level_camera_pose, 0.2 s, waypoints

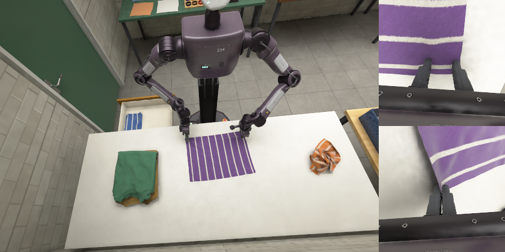R -117 1188 492, 3 83 -56, 5 -56 -83, 2. L 273 1199 523, 1 100 0, -5 0 100, 34. Base. Camera 2014, -8 89 45, 100 9 0
R471797373503583444505444417002 L568800381501600500495500600034 B500500500

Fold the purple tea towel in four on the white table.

R471797373503583444505444417000 L568801381499600500495500600034 B499500500
